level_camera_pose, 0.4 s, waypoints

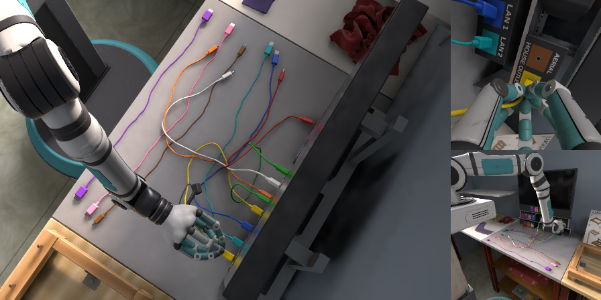R -10 1140 19, 80 30 -51, -11 -77 -63, 3, tips 0 -11 145, 7 -3 142, 6 8 144, -5 5 142, -11 -1 145. Base. Camera 1274, 1 98 22, 100 -1 0
R498785255580530449489423437003t500500500i500500500m500500500r500500500l500500500 B500500500

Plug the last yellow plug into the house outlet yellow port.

R501785252581530449489423438000t500510494i490504494m492489492r508491493l516503490
